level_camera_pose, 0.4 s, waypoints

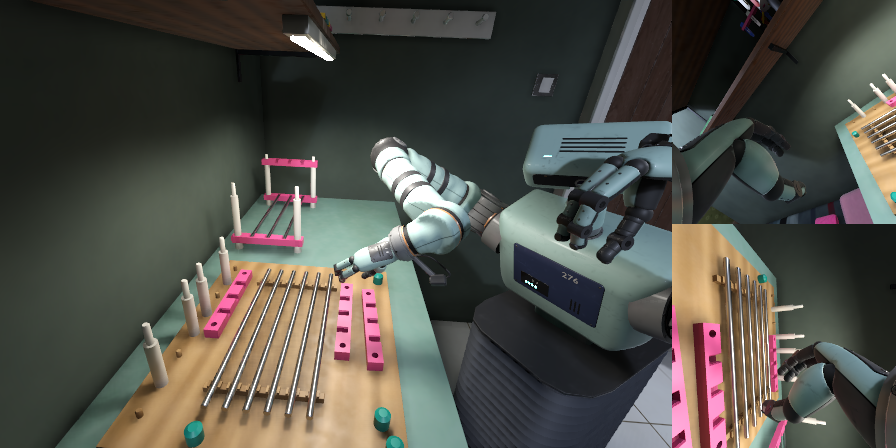R 51 364 530, -28 80 52, -93 -11 -34, 37, tips 13 15 104, 18 64 105, 3 64 105. L 235 126 252, -41 91 -11, 87 42 25, 43, tips 9 -11 104, 18 -67 106, 4 -67 105. Base. Camera 512, 2 42 91, 100 -4 0
R513591383472580552407489466037t500500500i500500500m500500500 L559532313459591489587542525043t500500500i500500500m500500500 B500500500

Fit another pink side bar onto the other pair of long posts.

R524611378493581558401490503037i500499500m500499500 Li500501500m500500501
